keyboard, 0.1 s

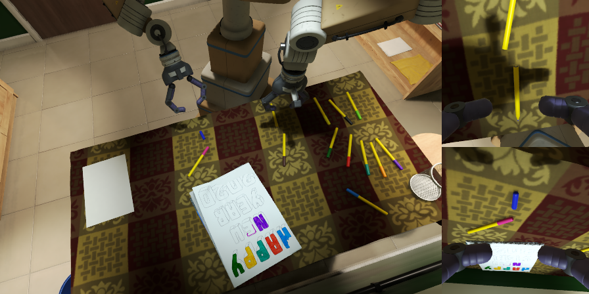R -133 625 462, 28 80 -53, 88 0 48, 39, tips 0 -28 130, 0 27 131. L 153 626 448, 0 100 1, -99 0 -12, 40, tips 0 29 131, 0 -28 131. Camera 734, -6 89 45, 100 6 0

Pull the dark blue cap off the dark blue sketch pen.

R> r1 w1 x1 L> r1 s2 x1
